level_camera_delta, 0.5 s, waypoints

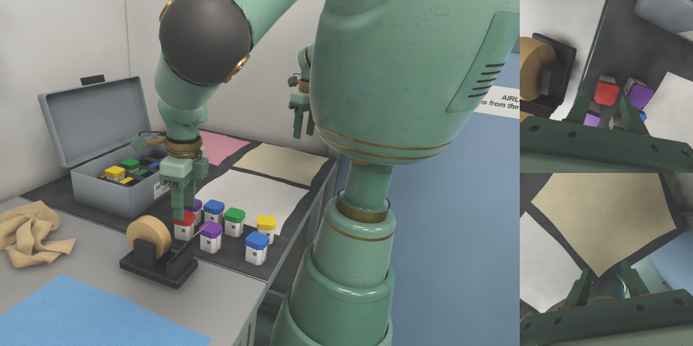R 158 324 1006, 0 100 0, 72 0 69, 49. L -122 385 633, 0 100 0, 23 0 97, 46. Base. Camera 455, 4 42 91, 100 -9 0

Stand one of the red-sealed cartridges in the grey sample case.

R500500500500500500500 L499521499500501500500
